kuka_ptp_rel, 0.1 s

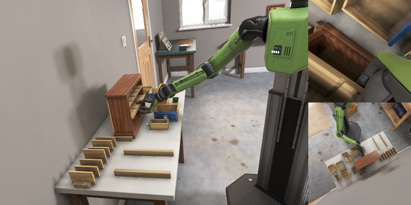R joints -2 46 81 -43 -120, 498 -612 123, 73 -68 4, 3 -3 -100, 5, tips 16 34 124, 20 55 125, 5 53 125, -12 56 121. Torso joints 756. Base. Camera 989 427 663, -46 -78 -42, -83 54 -11

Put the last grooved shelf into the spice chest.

PTP_REL {A1 0.10, A2 0.12, A3 -0.37, A4 0.62, A5 -0.07}
GRIP(0.6)
